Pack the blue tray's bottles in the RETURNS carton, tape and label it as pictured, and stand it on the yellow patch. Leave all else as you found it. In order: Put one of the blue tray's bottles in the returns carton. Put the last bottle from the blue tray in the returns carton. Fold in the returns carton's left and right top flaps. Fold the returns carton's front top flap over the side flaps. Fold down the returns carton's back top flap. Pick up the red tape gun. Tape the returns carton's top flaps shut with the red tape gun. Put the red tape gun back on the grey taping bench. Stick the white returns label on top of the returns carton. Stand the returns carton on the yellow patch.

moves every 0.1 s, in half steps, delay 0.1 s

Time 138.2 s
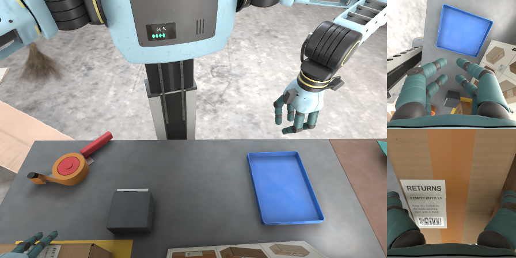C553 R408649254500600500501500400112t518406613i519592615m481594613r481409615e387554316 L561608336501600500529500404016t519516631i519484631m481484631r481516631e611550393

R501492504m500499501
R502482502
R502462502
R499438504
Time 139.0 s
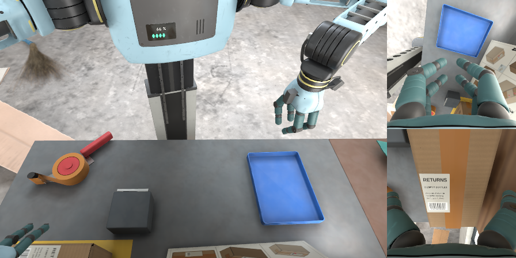C553 R408636256500600499501499400112t518407614i519591616m481594614r481406613e382549320 L561608336501600500529500404016t519516631i519484631m481484631r481516631e611550393

R499404589
R500408597
R499420591
R501436573
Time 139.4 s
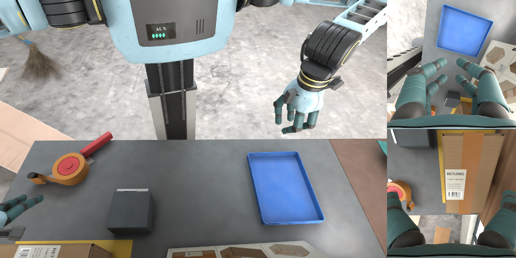C553 R408621268500600499501499400112t518407614i519591616m481594614r481406613e372546332 L560608336501600500529500404016t519516631i519484631m481484631r481516631e611550393

R501458551
R500478528
R500490514
hold
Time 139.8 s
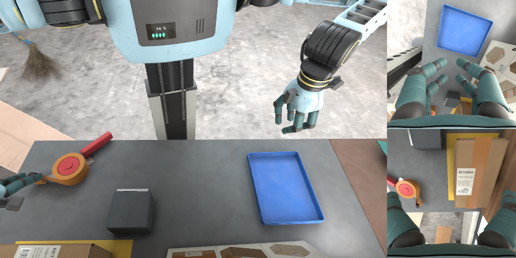C553 R408614276500600499501499400112t518407614i519591616m481594614r481406613e367547340 L561608336501600500529500404016t519516631i519484631m481484631r481516631e611550393

hold
hold
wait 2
R503500505
hold
